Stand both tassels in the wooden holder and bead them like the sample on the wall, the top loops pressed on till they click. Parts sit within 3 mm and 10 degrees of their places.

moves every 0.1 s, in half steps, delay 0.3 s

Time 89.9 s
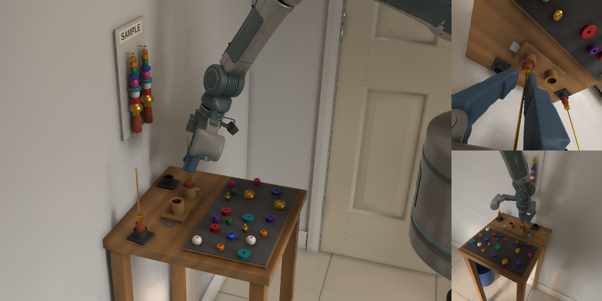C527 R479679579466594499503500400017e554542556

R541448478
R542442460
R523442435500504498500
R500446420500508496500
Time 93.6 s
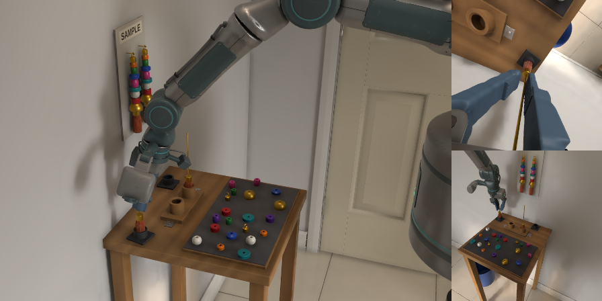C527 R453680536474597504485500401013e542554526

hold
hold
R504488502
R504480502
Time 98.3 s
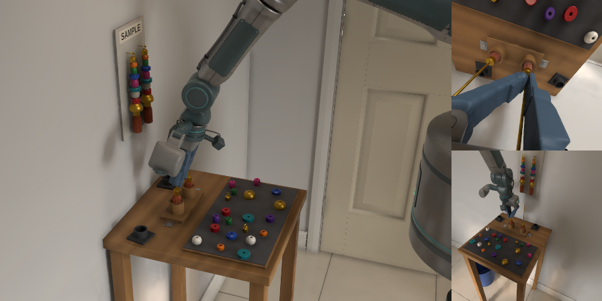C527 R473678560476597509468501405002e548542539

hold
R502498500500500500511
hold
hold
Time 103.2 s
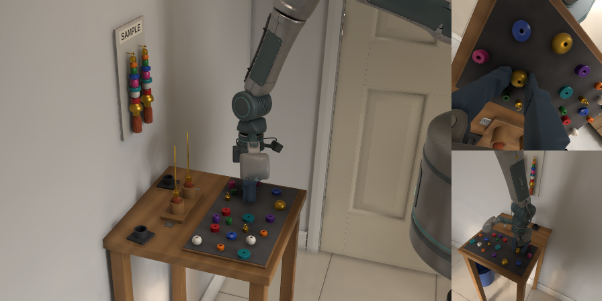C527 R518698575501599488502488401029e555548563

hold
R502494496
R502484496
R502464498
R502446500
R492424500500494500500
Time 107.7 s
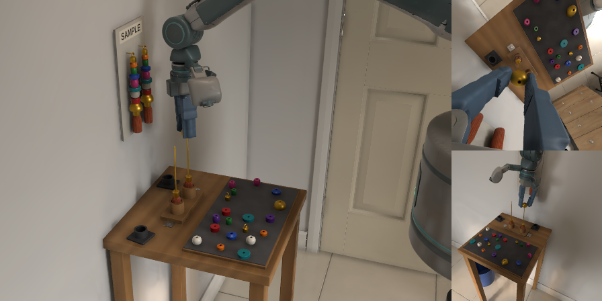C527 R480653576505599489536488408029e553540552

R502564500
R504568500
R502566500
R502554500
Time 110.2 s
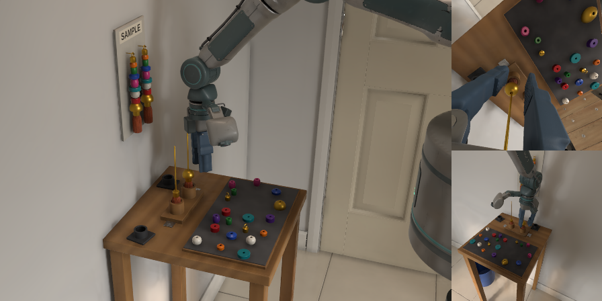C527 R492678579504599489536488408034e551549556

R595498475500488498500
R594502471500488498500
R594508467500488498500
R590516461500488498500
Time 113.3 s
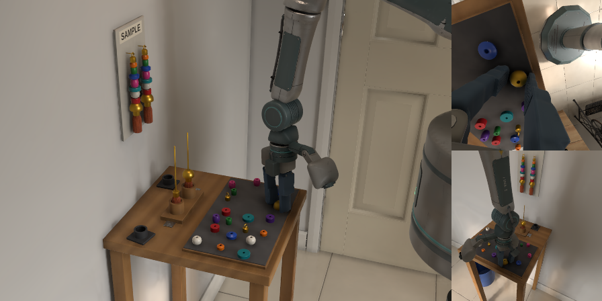C527 R540698564507599491559489420034e556541559

R504502498
R504502498500500500495
hold
hold
R504494498
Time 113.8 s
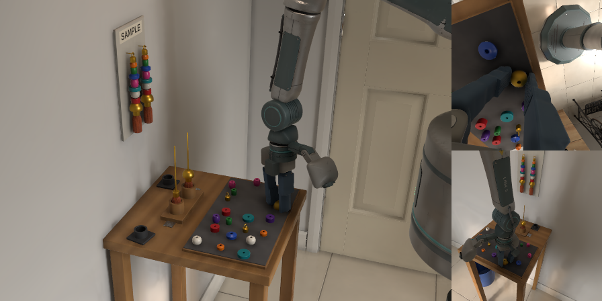C527 R540698564507599490559488420029e556541559

R504484498
R502464498
R498446498
R482430497500510500500
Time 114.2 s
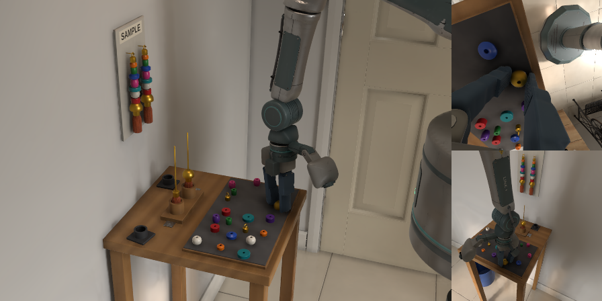C527 R540697564507599490559488420029e556541559

R462422496500520498500
R444420493498522498500
R434426491498522500500
R428432490500522502500
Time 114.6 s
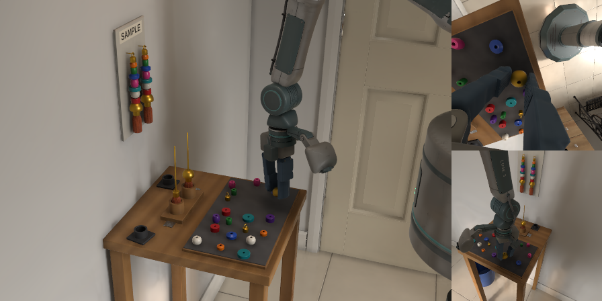C527 R536683563506599490553488416029e560529556

R424434490500524502500
R422436490500524500500
R422438490500522500500
R422442490500522502500
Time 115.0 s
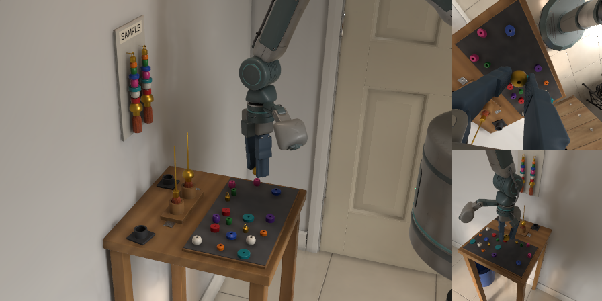C527 R521669562505599489538488408029e562522550

R420442490500524502500
R418444490498524502500
R418446490498522502500
R418448492500522502500
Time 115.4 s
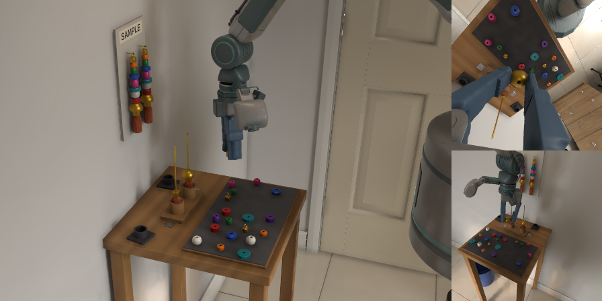C527 R506658560503599489523488403029e561521546

R418450490500522502500
R426458490500524502500
R438468493500524502500
R454476496500522502500
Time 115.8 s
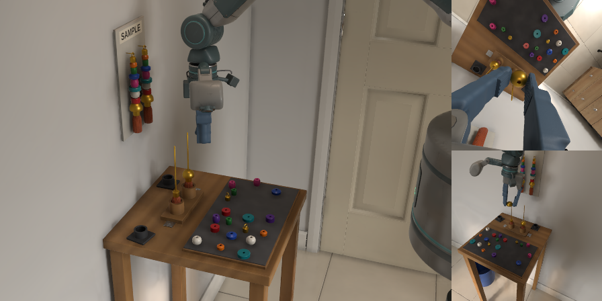C527 R485646558501599488504488401029e558524542

R468484496500520502500
R480490499500514502500
R488494499
R496496500500500500500
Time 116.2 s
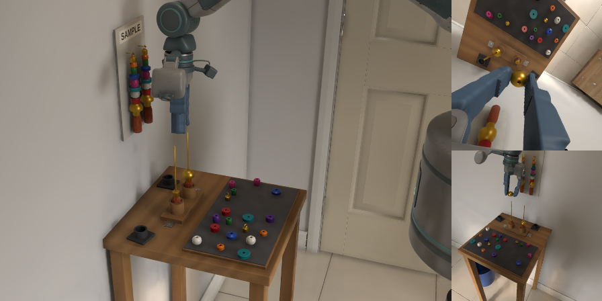C527 R474641557499599488487488402029e554529541

hold
R502498500
hold
hold
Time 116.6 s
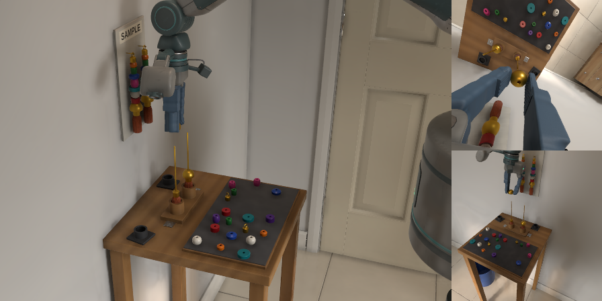C527 R472641556498599488485488402029e554530541

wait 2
R504510502
R502524504
R502534504
R502536502
R504532500
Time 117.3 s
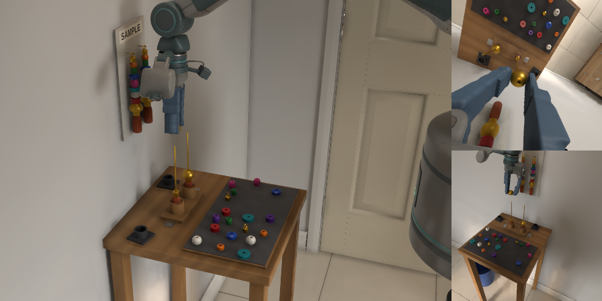C527 R472644557499599488485488402029e553532541

R504524500
R504518500
R504516500
R502508500
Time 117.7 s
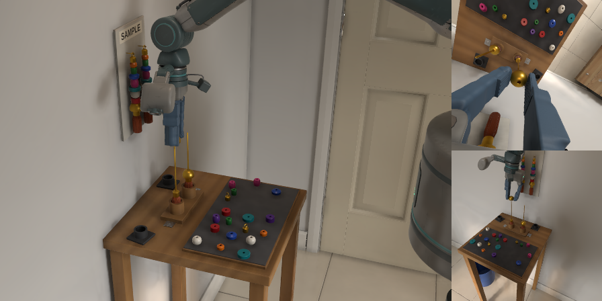C527 R471651557498599488485488402029e551536542

hold
hold
hold
R504518502
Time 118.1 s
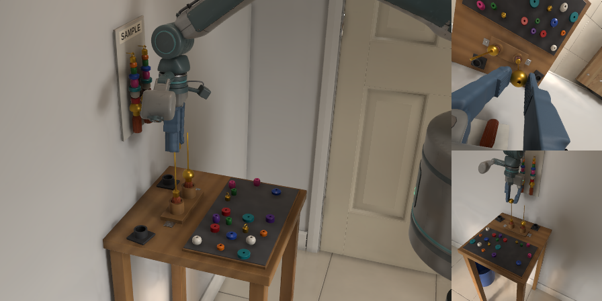C527 R471653557498599488485488402029e550538542

R504542502
R502560500
R502564500
R504568500
R504564500
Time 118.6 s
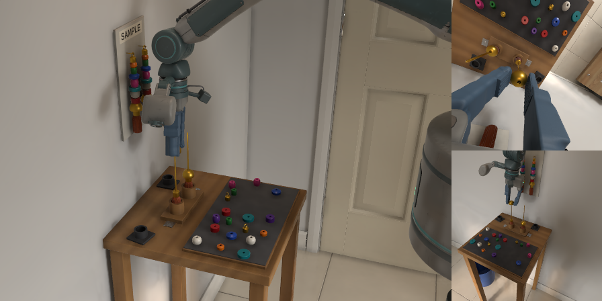C527 R471660557499599488485488402029e548543543

R504554500
R502542500
R502526500
R504512500
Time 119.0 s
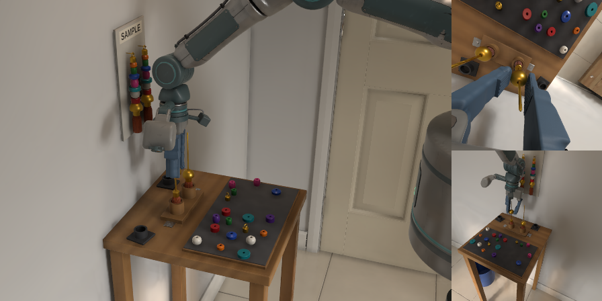C527 R471673557499599488485488402029e546551543

R504502500
hold
hold
R502496502
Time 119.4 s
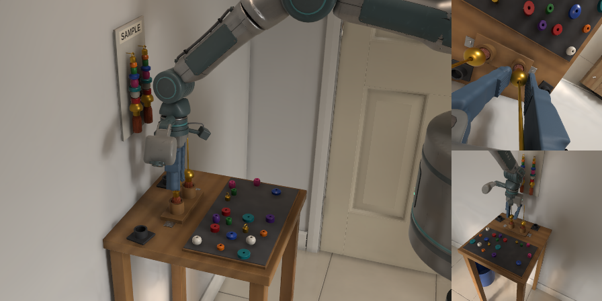C527 R471680557498599488485488402029e545556543

hold
R504496500500500500510
R504496500500500500505
hold
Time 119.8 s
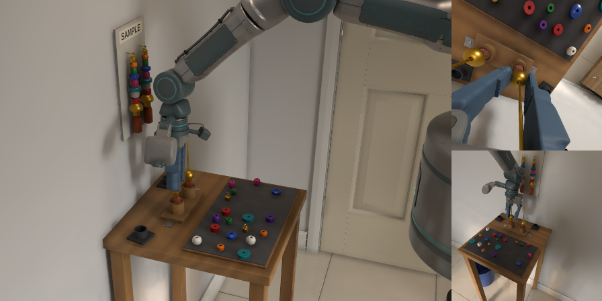C527 R471680557498599488485488402029e545556544

hold
hold
R508496496
R516496495
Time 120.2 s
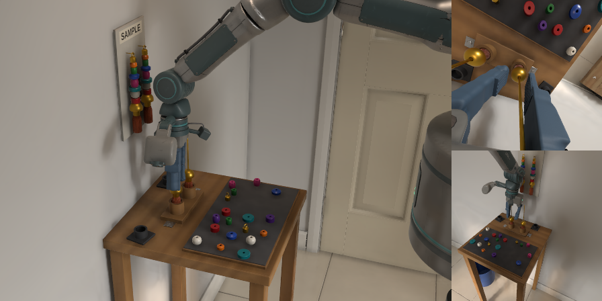C527 R471680557499599488485488402034e545556544

R532492492
R548490492500500500490
R565490491
R577492492500498500500
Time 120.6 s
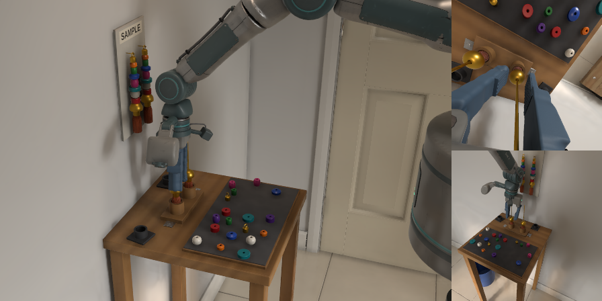C527 R474679556498599488485488402034e546552543

R582492494500490500500
R584494496500482500500
R582502500502474500500
R576516504502468498500
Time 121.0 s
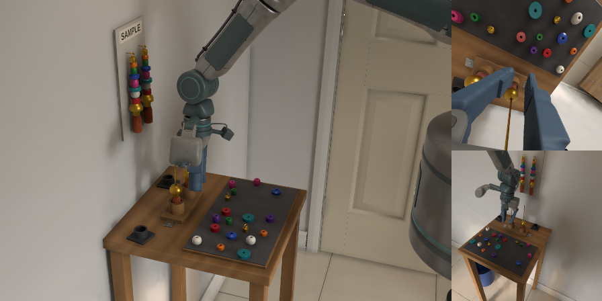C527 R489678554498599488488488401024e550540543

R552536509502468498500
R525552511504468498500
R508548508504470498500
R500534504502472500500
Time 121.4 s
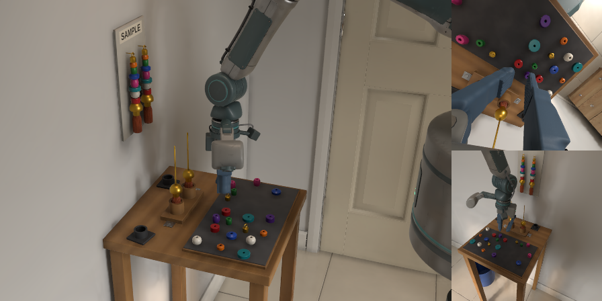C527 R504682555500599490510490401024e552536545

R498520504
R500512502
R500504502500500500500
hold
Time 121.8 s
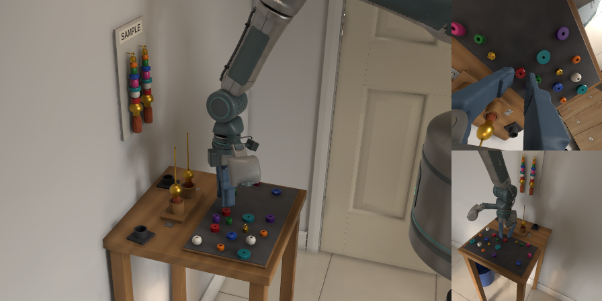C527 R504690556503600491528491404024e549544546

R502498500
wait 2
R502508498
R502518498
R504524498
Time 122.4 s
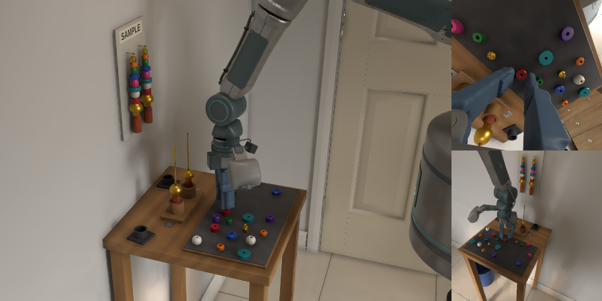C527 R504691556503600491528491404024e549545546

R504522498
R504518498
R502512500
R502506502
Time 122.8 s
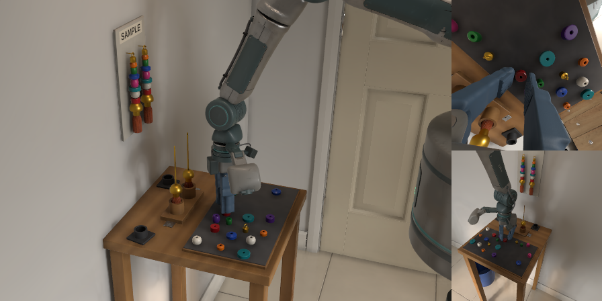C527 R504695556503600491528491404024e548548546

hold
R502502500502500500491
hold
hold
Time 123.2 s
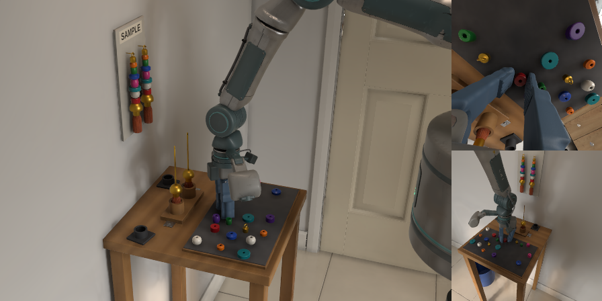C527 R504698555503600491528491404024e547550546

hold
R502500500
R502492500
R502482500
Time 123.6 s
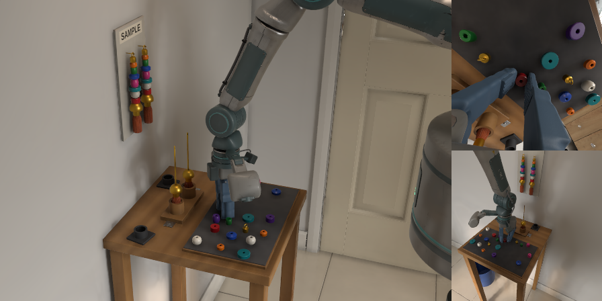C527 R504698556503600492528492404020e547550546

R504462500
R504444500
R504426502
R502410504
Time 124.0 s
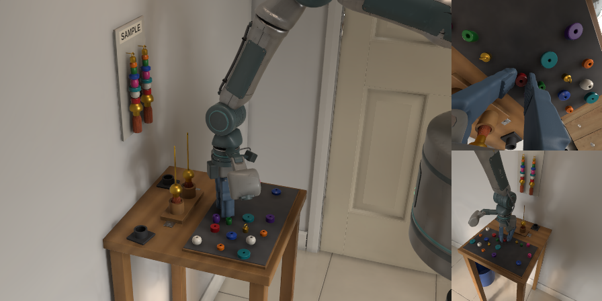C527 R504696556503600492528492404020e547549546

R495402510
R489404515
R481408523
R473410527
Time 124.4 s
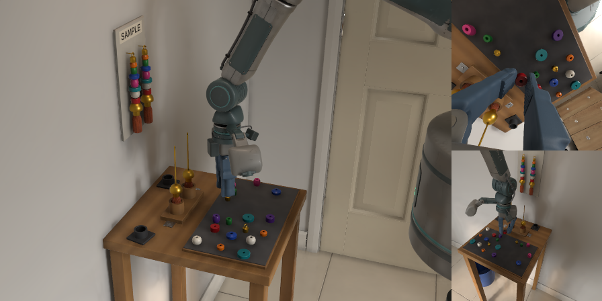C527 R504680556502600492528492404020e552537545

R466416530
R460420536
R454428542
R450438545
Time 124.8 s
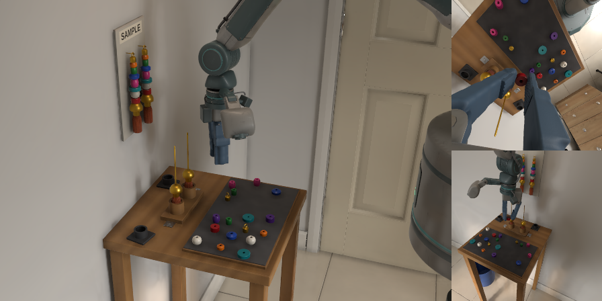C527 R498659562503600492528492404020e558525545

R448454543
R452468538
R464482530500500502500
R475490523
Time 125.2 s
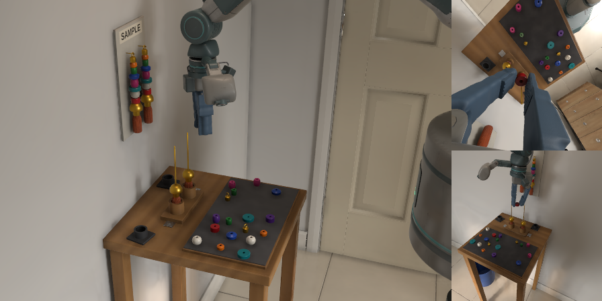C527 R487646571503600492528491404020e558527548

R485494515
R491496510
R496498504
hold
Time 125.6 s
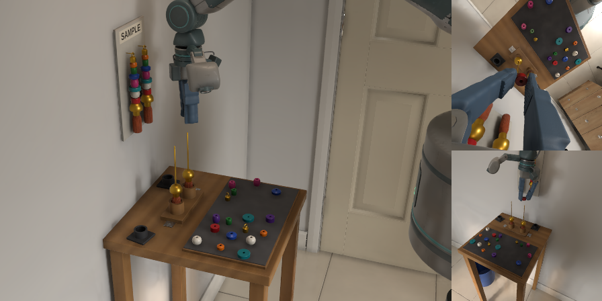C527 R480643577503600491528491404020e556532550

R502498500
R502498500
hold
hold
hold
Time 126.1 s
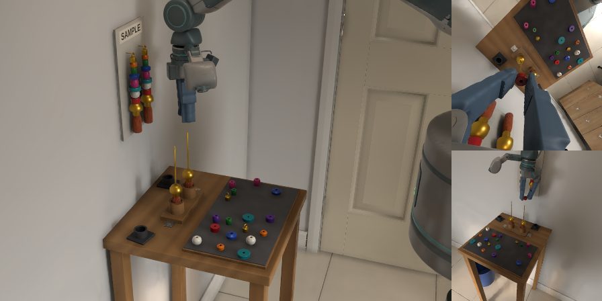C527 R479643577502600492528491404020e556533551

R504508498
R502520496
R502532496
R502532498
R504530500
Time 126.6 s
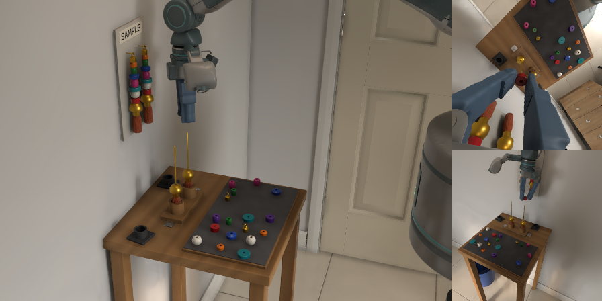C527 R479644577502600492528491404020e555533551

R504526500
R502532500
R502544500
R502554500
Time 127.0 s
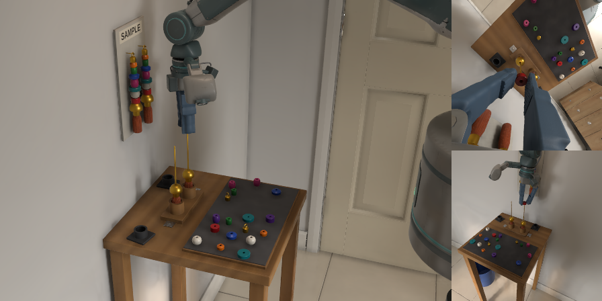C527 R479652577503600492528491404020e554537551

R502558500
R502560500
R504560500
R502552500
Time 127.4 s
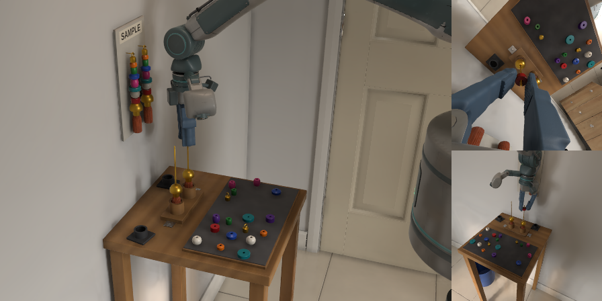C527 R479663577503600492528491404020e551546552

R502540500
R502526500
R504512500
R504502500
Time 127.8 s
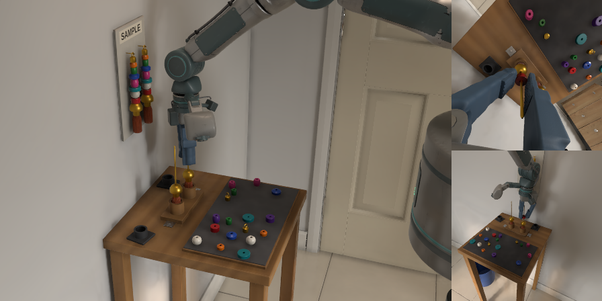C527 R479674577503600492528491404020e549553553

hold
hold
R502496500500500500510
R502496500500500500505
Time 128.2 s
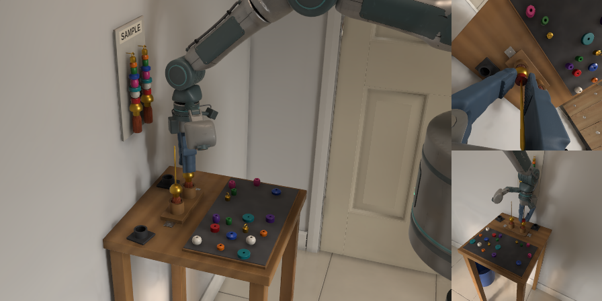C527 R479678577502600492528491404020e548556553

hold
hold
hold
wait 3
R506498498
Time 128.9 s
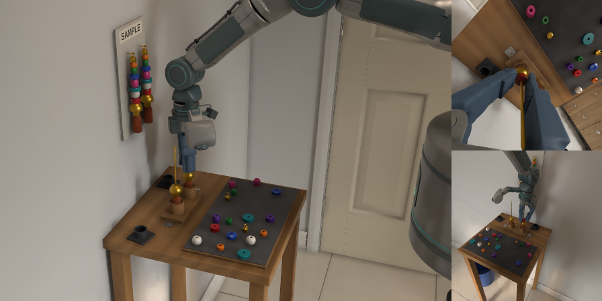C527 R479678577503600492528491404025e548556553

R512496499
R524494501
R540492508
R558492507
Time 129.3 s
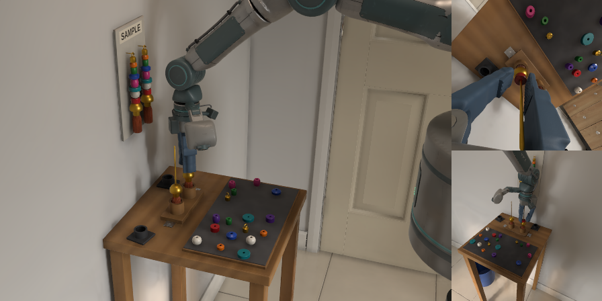C527 R480678577503600492528491404025e548555553

R574490496
R578492468500494500500
R566494433500484500500
R545502408500478498500
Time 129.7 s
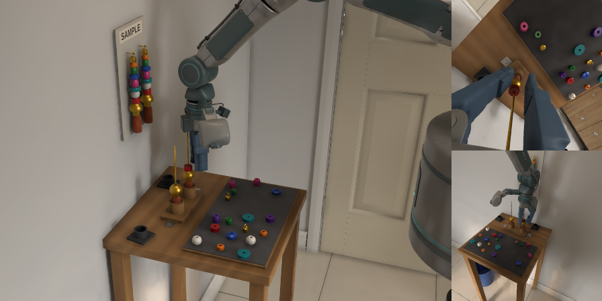C527 R491677577502600492528491404025e552545555

R525508395500474498500
R511516394500470498500
R503526396500470498500
R497536410498470500500
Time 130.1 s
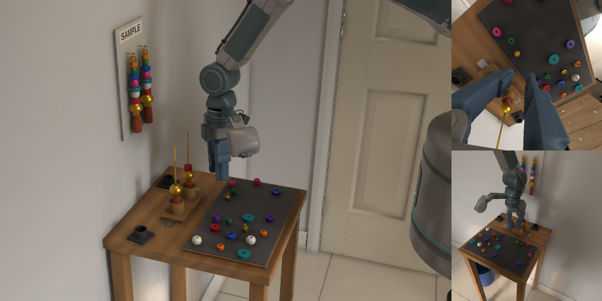C527 R501677563503600492539492408025e553537549

R492540431498470500500
R488536457498472500500
R491532478500472500500
R494524492500478502500
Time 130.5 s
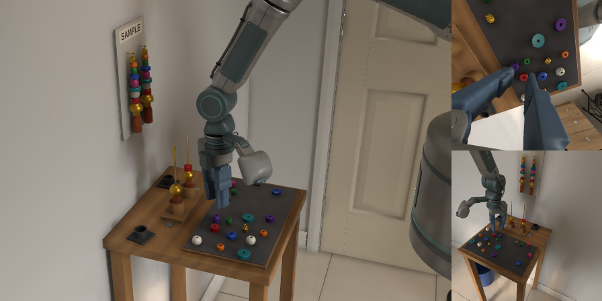C527 R500685541506600494561492421025e547540535

R496514498
R500508500
hold
R502498502
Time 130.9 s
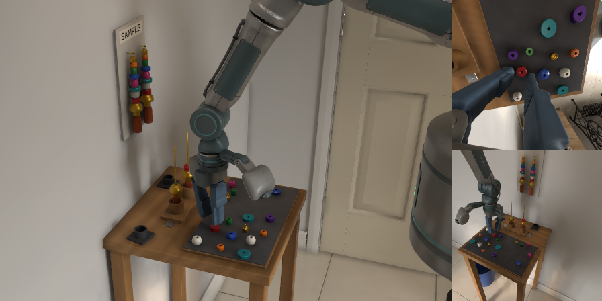C527 R498691538506600494572492431025e545545532

hold
hold
R502498500
hold
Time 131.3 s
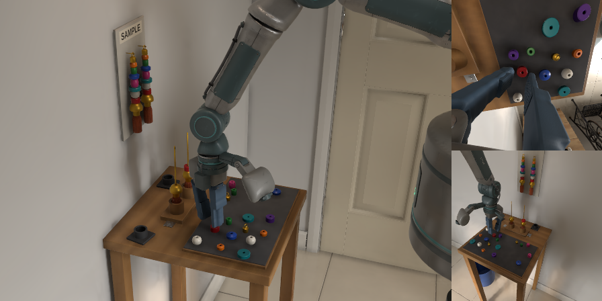C527 R498692538506600494572492431025e545546533

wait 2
R504506500
R506516498
R508522498
R506522500
R504516500
R502512500
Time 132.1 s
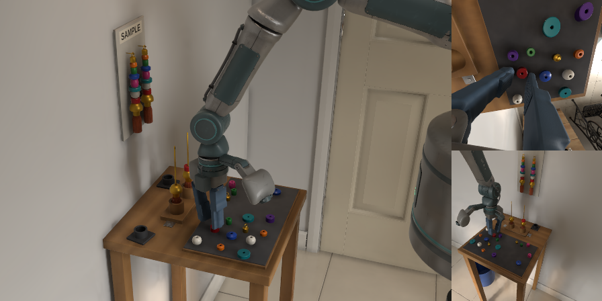C527 R498694538506600494572492431025e544548533

R502506500
R502502500
hold
R502500500500500500491
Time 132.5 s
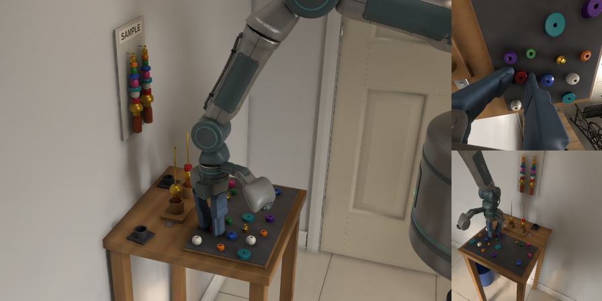C527 R498698538506600494572492431025e543551533

hold
hold
hold
hold
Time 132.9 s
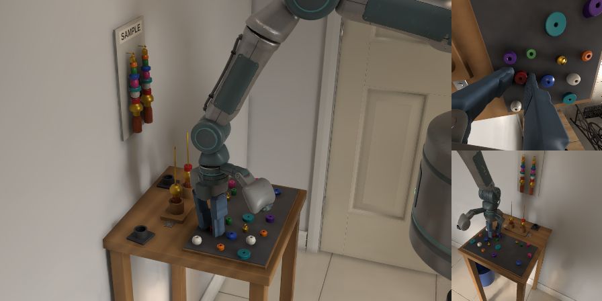C527 R498698538506600494572491431020e543552533

R502500500500500500495
R502494500
R502486500
R502472500
R504456500
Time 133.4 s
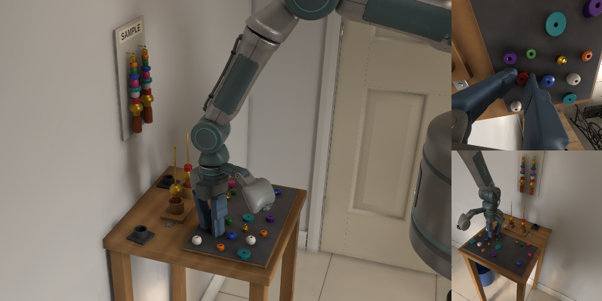C527 R498698538507600494572491431019e543552533

R504438502498504500500
R504424502498514500500
R502418504500524500500
R494418508500530500500
